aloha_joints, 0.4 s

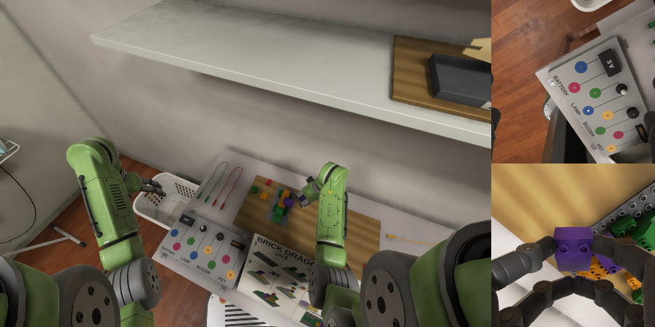R joints 16 -16 37 80 150 113 13, 464 -279 125, 18 7 -98, -41 91 -1, 24, tips 18 -20 145, 18 21 146, -18 5 140, -18 -5 140. L joints 23 -33 86 61 116 153 -145, 410 337 283, 0 0 -100, 54 -84 0, 126, tips 18 74 147, 18 -74 147, -18 -74 147, -18 74 147. Torso joints 826. Base. Camera 105 -4 903, 58 -3 -81, -5 -100 0
[0.403, -0.576, 1.507, 1.070, 2.023, 2.667, -2.528, 1.00, 0.018, 0.074, 0.147, 0.018, -0.074, 0.147, -0.018, -0.074, 0.147, -0.018, 0.074, 0.147, 0.287, -0.285, 0.651, 1.403, 2.614, 1.977, 0.226, 0.19, 0.018, -0.020, 0.145, 0.018, 0.021, 0.146, -0.018, 0.005, 0.140, -0.018, -0.005, 0.140, 0.826, 0.000, 0.000, 0.000]

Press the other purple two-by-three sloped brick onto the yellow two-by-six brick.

[0.404, -0.578, 1.508, 1.071, 2.024, 2.668, -2.529, 1.00, 0.018, 0.074, 0.147, 0.018, -0.074, 0.147, -0.018, -0.074, 0.147, -0.018, 0.074, 0.147, 0.096, -0.168, 0.644, 1.253, 2.651, 2.007, -0.159, 0.08, 0.018, 0.011, 0.129, 0.018, -0.024, 0.119, -0.018, -0.021, 0.124, -0.018, 0.021, 0.124, 0.826, 0.000, 0.000, 0.000]
